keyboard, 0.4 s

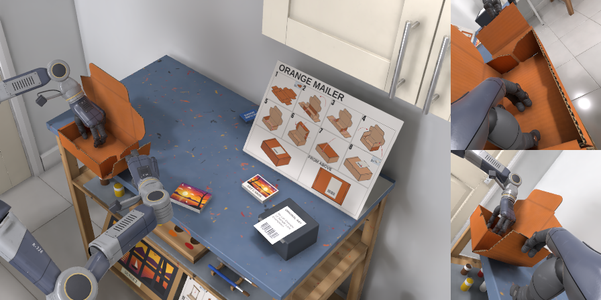R -254 1189 1193, -22 77 61, -26 -64 72, 55, tips 15 12 124, 23 82 125, 6 83 125, -10 40 66, -21 39 60. L -419 1242 1400, 0 100 1, -81 -1 58, 39, tips 16 -19 124, 24 -73 125, 6 -73 125, -10 -41 62, -22 -40 56. Base. Camera 2039, 0 68 74, 100 0 0

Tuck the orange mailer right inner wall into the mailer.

R> a26 r13 w31 i3 q6 j1 L> x4
